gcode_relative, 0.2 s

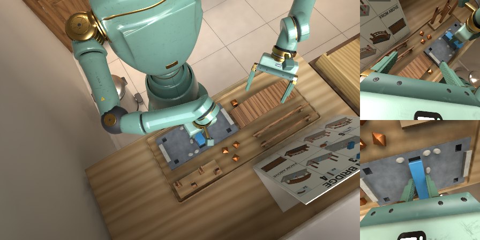R 490 -50 74, 0 -16 -99, 7 -98 16, 30. L 513 205 214, 39 -48 -79, -78 -62 -1, 110. Base. Camera 715 -136 923, -34 6 -94, 45 89 -11

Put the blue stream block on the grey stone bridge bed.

T1 G91 G1 X1.5 Y0.3 Z-3.1 A0.0 B0.0 C0.0 S0.0
